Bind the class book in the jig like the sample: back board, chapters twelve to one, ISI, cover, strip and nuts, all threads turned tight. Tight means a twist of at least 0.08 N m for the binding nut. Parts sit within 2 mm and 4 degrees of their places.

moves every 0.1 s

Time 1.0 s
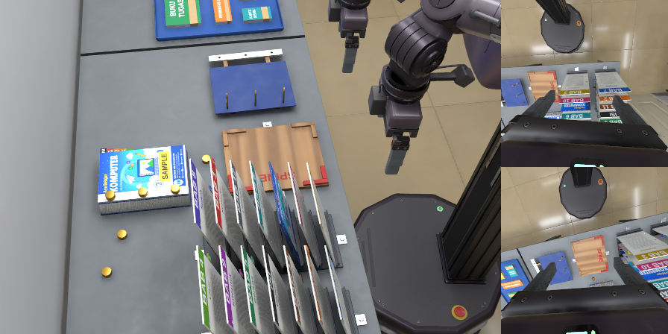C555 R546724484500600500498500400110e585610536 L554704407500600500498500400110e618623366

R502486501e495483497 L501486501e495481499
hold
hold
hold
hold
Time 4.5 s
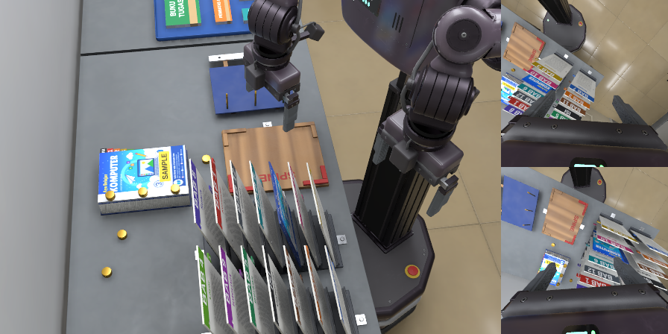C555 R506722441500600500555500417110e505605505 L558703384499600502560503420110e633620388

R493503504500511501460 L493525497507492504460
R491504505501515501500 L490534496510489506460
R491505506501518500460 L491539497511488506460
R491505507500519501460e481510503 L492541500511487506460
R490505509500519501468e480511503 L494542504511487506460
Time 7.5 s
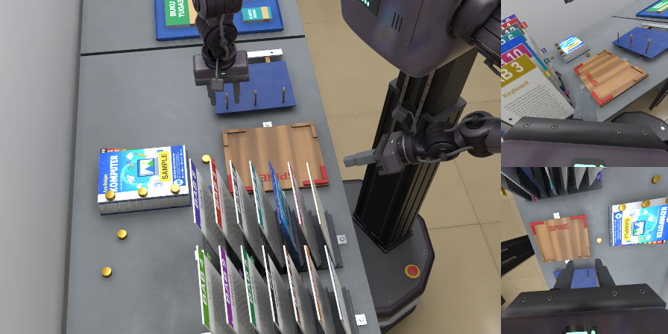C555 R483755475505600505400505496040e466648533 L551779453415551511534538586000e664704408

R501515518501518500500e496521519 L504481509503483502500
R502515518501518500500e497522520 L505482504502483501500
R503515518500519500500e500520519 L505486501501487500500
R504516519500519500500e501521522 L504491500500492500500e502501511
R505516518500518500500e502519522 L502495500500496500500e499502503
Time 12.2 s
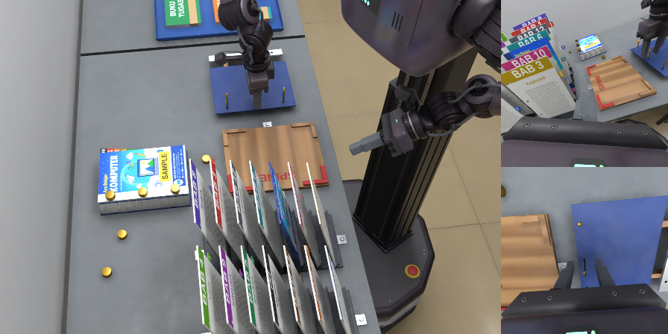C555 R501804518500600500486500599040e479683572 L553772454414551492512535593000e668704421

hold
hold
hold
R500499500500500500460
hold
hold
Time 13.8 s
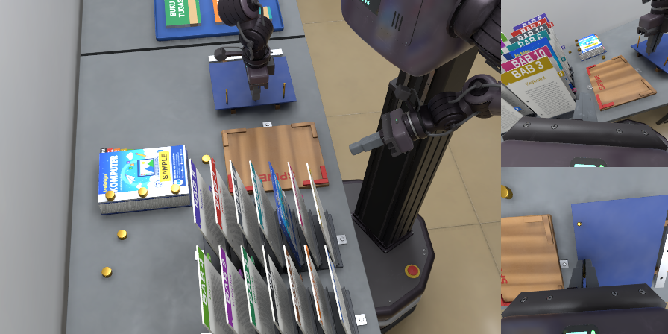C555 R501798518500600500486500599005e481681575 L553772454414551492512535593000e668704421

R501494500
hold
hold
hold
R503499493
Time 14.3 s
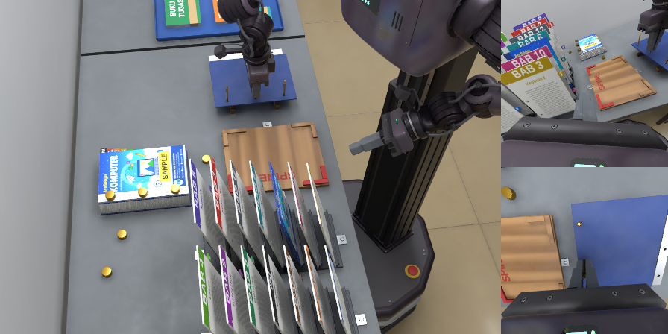C555 R501797518500600500486500599005e481680575 L553772454414551492512535593000e668704421

R505499483
R508499470
R510500459
R512500452
R513500450500501500500
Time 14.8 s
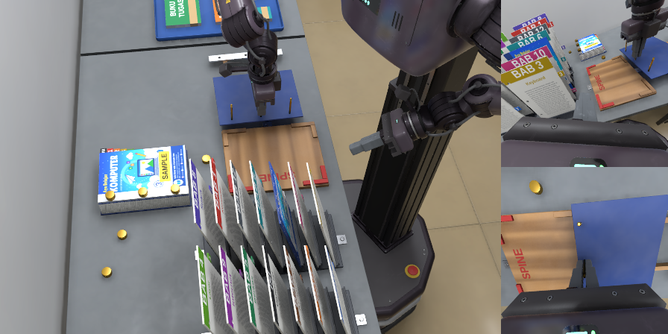C555 R504797503500600500486500599005e472689556 L553772454414551491512536593000e668704421

R513499450
R513499450
R513500450
R513500451499500500500e502512448
R512500453e505509452
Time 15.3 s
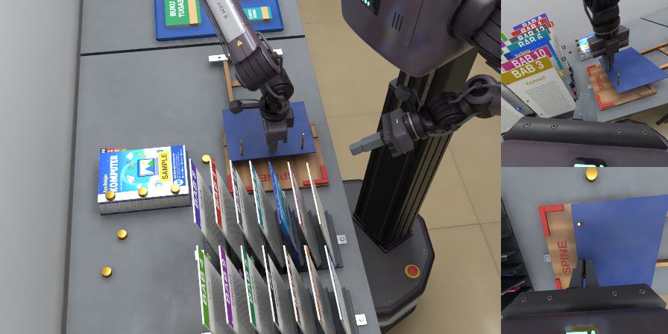C555 R511798473501600499487501599005e469699527 L553772454414551492512535593000e668704421

R511502458e508508457
R507507473
R503511491
R500508500
R500503502
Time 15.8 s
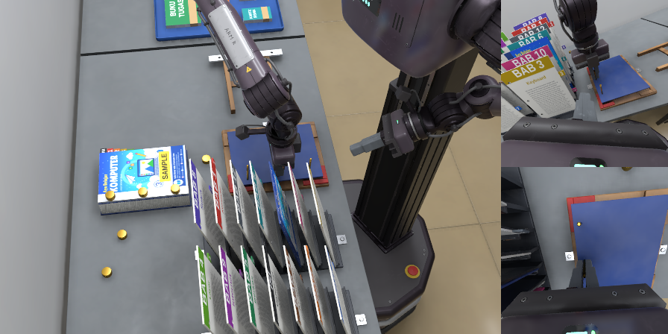C555 R514802460501600499487501599005e472702514 L553772453414551492512535593000e668704421

hold
hold
hold
hold
R500499502
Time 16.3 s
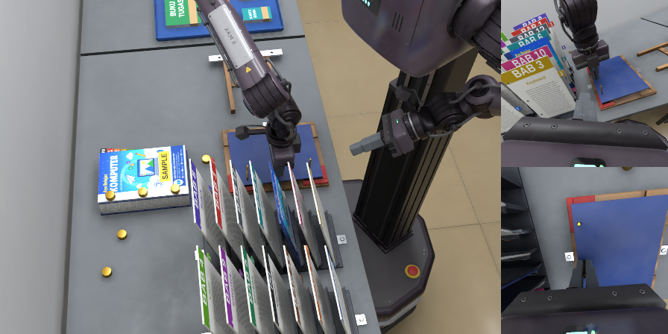C555 R514802460501600499487501599005e472702514 L553772454414551492512535593000e668704421

hold
R500499502
hold
hold
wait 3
R501501502501501500500
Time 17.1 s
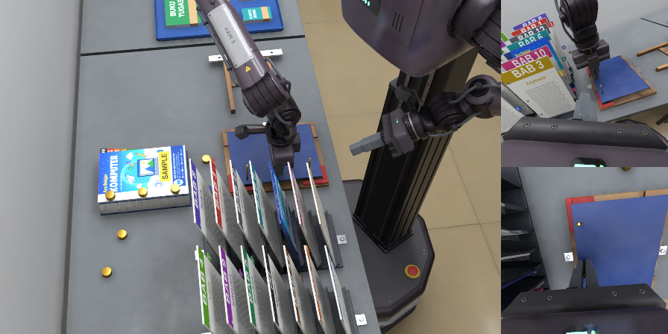C555 R514802460501600499487501599005e472702515 L553772454414551492512535593000e668704421

R501503502502501500500
hold
hold
R501499501
hold
hold
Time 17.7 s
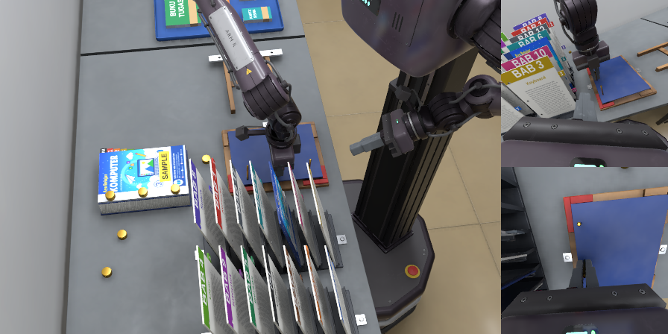C555 R514803461501600500488500599005e472703514 L553772454414551492512535593000e668704421

hold
R500501501
R500503501500501501500
R501504501
R501504501
R500503501
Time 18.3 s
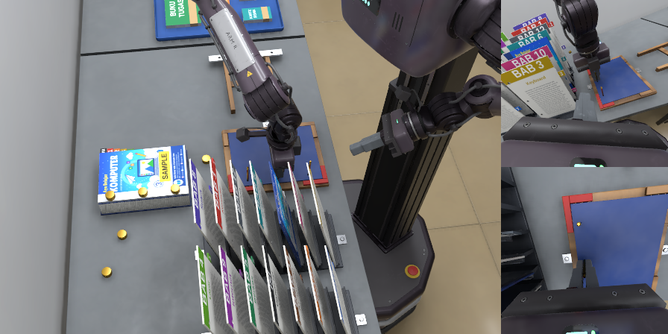C555 R514805461500600500489500599005e473704514 L553772454414551492512535593000e668704421

R501501501
hold
hold
hold
R501500502500500500517
hold
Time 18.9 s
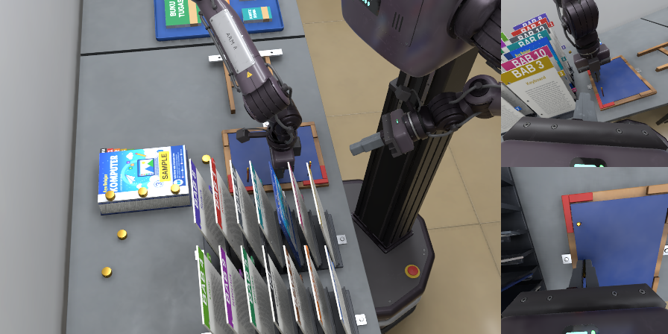C555 R515805461500600500489500599005e473704514 L553772454414551492512535593000e668704421

hold
hold
hold
hold
R500495500
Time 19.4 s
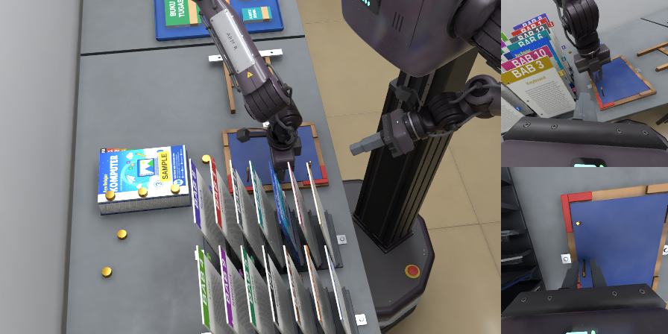C555 R515805461500600500489500599022e473704514 L553772454414551492512535593000e668704421

R500487500
R499474500499499500500
R499459500499498501500
R496458499497494501500
R490470496494488502500
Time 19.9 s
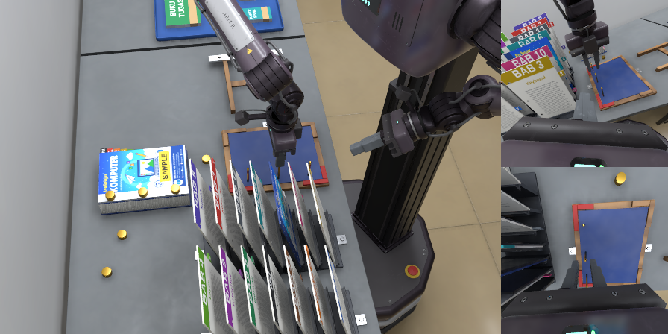C555 R513788460499600496481504598022e469697516 L553772454414551492512535593000e668704421

R487478494492485503500
R487482494491484503500
R487483494491483503500
R487482494491483503500
R488482494491484503500
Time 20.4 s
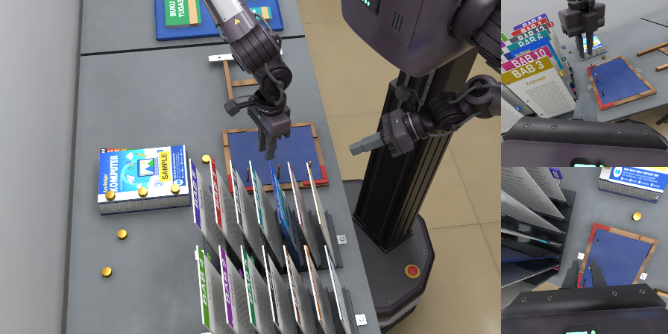C555 R505778456497598479451517586022e466689527 L553772454414551492512535593000e668704421

R488482494491484503500e496485526
R488482494491484502500e498485527
R488482494491484502500e500487528
R488482494491484503500
R489482494491483503500
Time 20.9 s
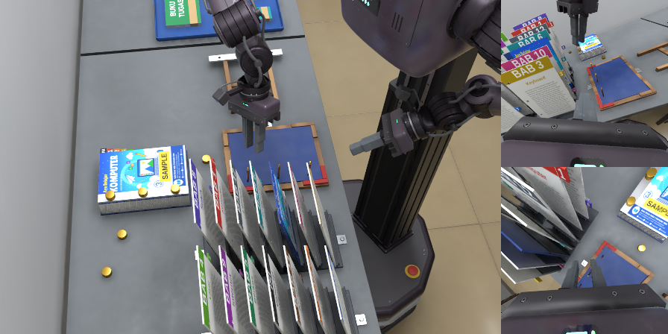C555 R499769453501593462427527563022e465682541 L553772454414551492512535593000e668704421

R489481494491483503500
R489481495491484503500
R489482494490484503500
R489482494491484503500
R489481494491484503500
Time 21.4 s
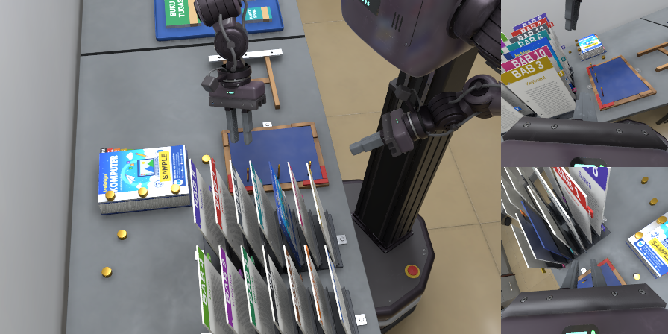C555 R493760450509586450412530536022e468678554 L553772454414551492512535593000e668704421

R489481494491483503500
R490482495491483503500
R490482495491484502500
R491482490491484502500
R492482480491485503500
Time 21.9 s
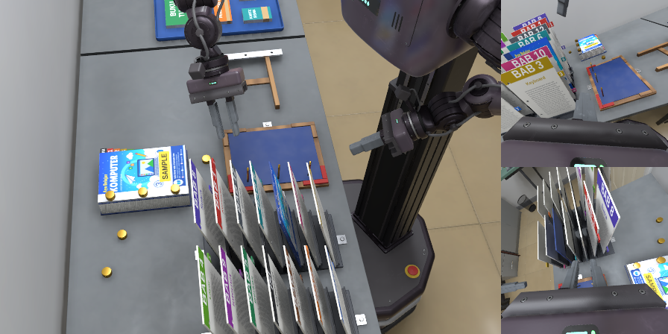C555 R486749445524576440404528498022e470675559 L553772454414551492512536593000e668704421

R497487467494488502500e489496473
R503494454497494501500e485499456
R508504455499498501500
R511516467
R510522483
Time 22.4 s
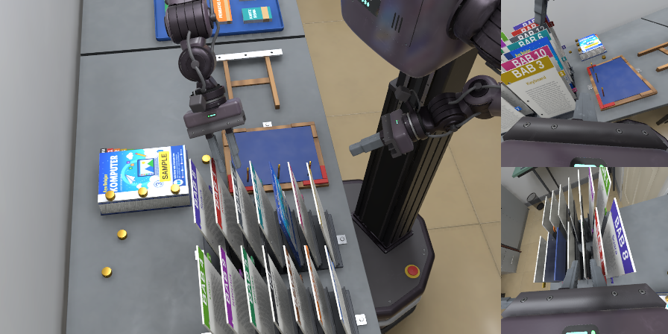C555 R488751424528574439404526488022e464676540 L553772453414551492512535593000e668704421

R508521496
R505514501
hold
R500500501
hold
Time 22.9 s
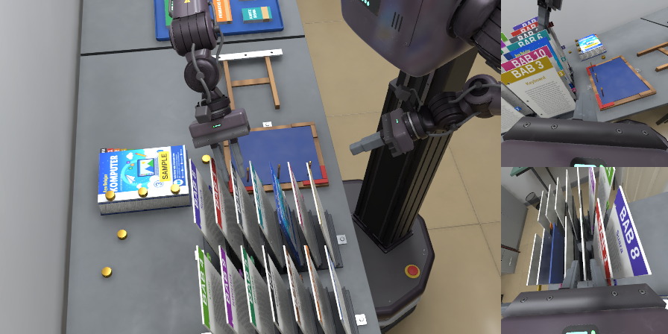C555 R489756424528574439404526488022e464680537 L553772454414551492512535593000e668704421

hold
R501499501500500500478
hold
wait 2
R501500500
hold
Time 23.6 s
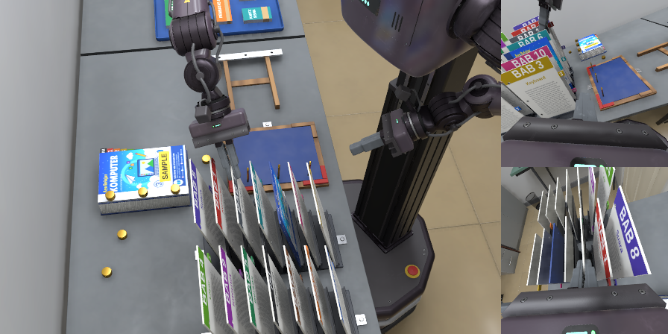C555 R489756424528574439404526488003e464680537 L553772454414551492512535593000e668704421

hold
hold
R500496500
R499490500
R497484500
R497483500
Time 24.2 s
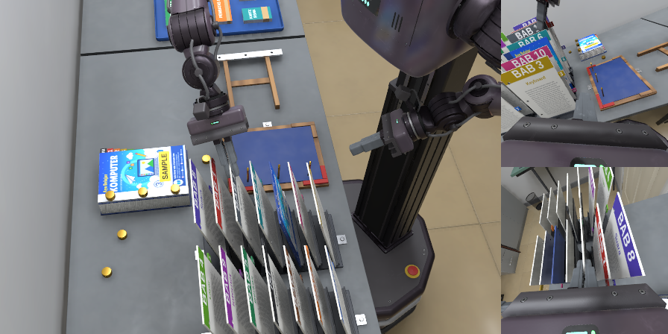C555 R488752424528574439404526488003e464678538 L553772454414551492512535593000e668704421

R498487500
hold
hold
hold
R505492502
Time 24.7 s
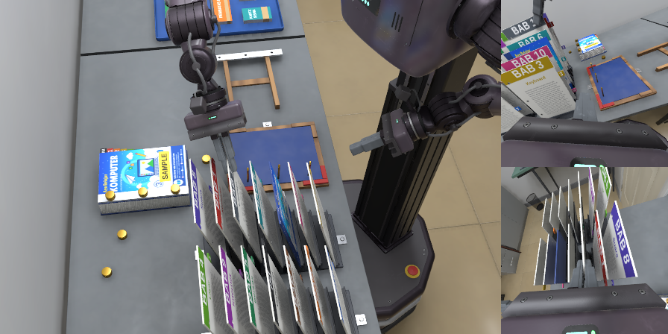C555 R488749423528574439404526488003e464677538 L553772454414551492512535593000e668704421

R507485507
R503482522
R498483538
R494489548
R494496552
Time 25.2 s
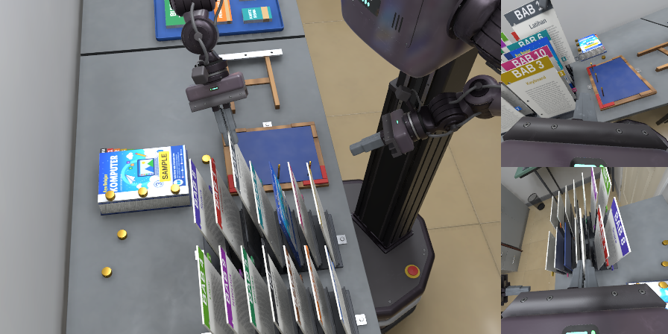C555 R488742438527574439404526488003e468673554 L553772454414551492512535593000e668704421

R494500554
R494501553
R494501551500500498500
R494503548501500495500
R496507533502500489500
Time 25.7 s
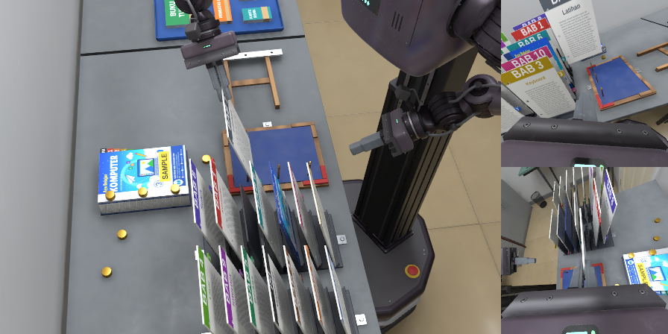C555 R484742467530573439405529489003e484671579 L553772454414551492512536593000e668704421

R497511515503501484500
R497513506504501482500
R497512504504501482500
R497510505504501483500e488501486
R498511506504501483500
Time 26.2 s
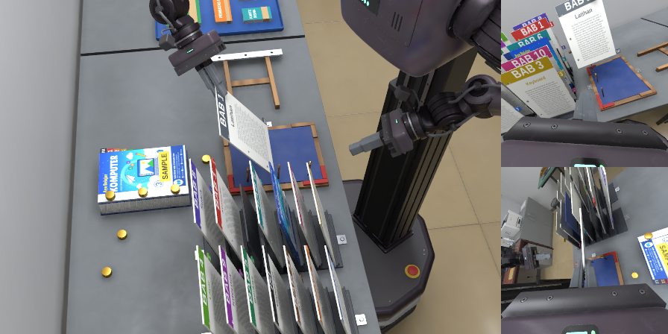C555 R482749472552563443420559493003e480673575 L553772454414551492512535593000e668704421

R499512506504501483500
R501514507504501482500
R503517507503501482500
R505521507503501483500
R508526508504501483500
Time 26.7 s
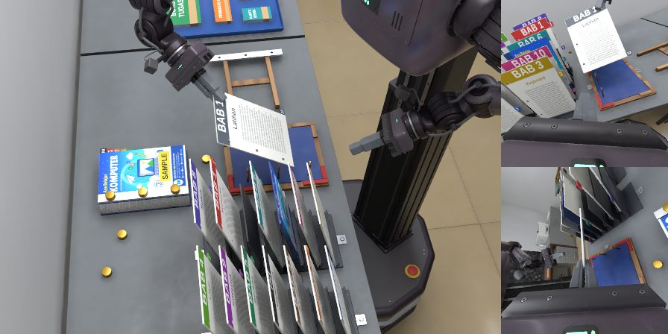C555 R482758476570546445444583499003e474678566 L553772454414551492512535593000e668704421

R510529508504501482500
R511530509504501482500
R511531509503501483500
R512531509503501483500
R512531509504501483500
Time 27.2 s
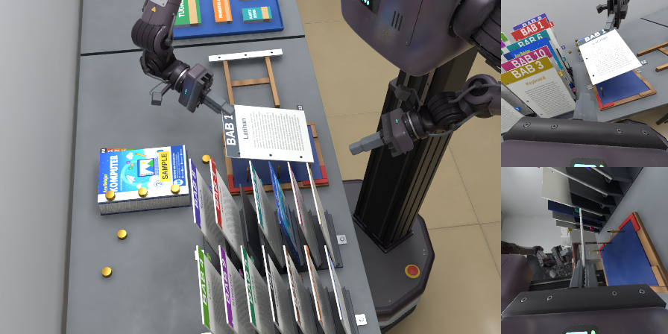C555 R487773481580526446473596505003e471691552 L553772454414551492512535593000e668704421

R511531509504501483500
R509531508503501484500
R506526505502501490500
R504518502501500496500
R502509501
